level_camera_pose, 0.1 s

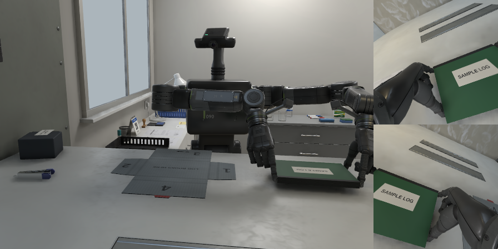R 256 315 826, 28 96 -6, -25 2 -97, 67, tips 6 -13 122, 18 107 124, 5 33 86, -9 31 82, -19 32 77. L 471 315 791, -29 96 4, 7 -2 100, 67, tips 7 13 122, 18 -106 124, 6 -33 87, -9 -30 82, -19 -32 77. Camera 346, 0 21 98, 100 0 0
R564579457528596494475502403067t500500500i500500500m500500500r500500500l500500500 L618579448471596504507498600067t500500500i500500500m500500500r500500500l500500500

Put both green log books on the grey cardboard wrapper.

R565578457528596494475501403067t510500501i502500500r500500501l502500500 L616578448470595504508498600067t511500501i503499500l501500499
